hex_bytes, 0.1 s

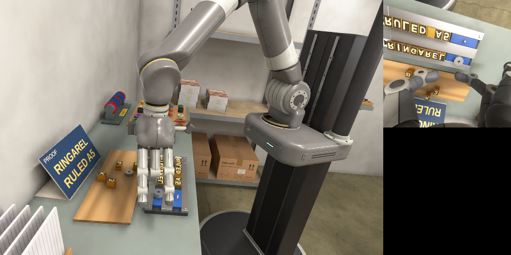R -61 390 556, 0 100 0, 22 0 -97, 32, tips 0 -29 158, 30 124 157, 0 26 160, -30 125 157. Base. Camera 463, 5 39 92, 99 -13 0

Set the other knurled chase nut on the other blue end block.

7C07C67FF8007FEA75C9F800800800800800800800800800800800800800800800
